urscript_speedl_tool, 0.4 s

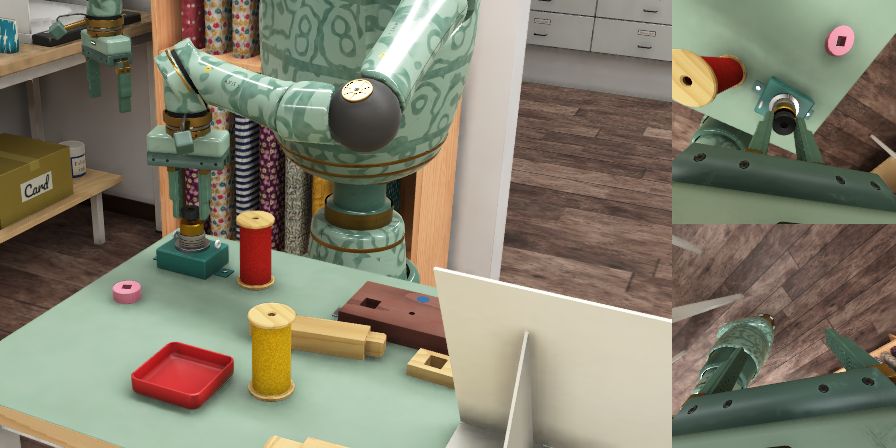R -409 493 1685, 0 100 0, -63 0 77, 110. L -199 539 1270, 0 100 0, -99 0 15, 29. Base. Camera 1432, 1 40 92, 100 -3 0

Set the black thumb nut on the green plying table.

speedl(in_tool([0.000, 0.000, 0.000, 0.00, 0.00, 0.00]), a=5) # right
rq_move(0) # right
speedl(in_tool([0.001, -0.001, 0.000, 0.00, 0.01, 0.23]), a=5) # left
rq_move(162) # left
set_base([0.000, 0.000, 0.000])
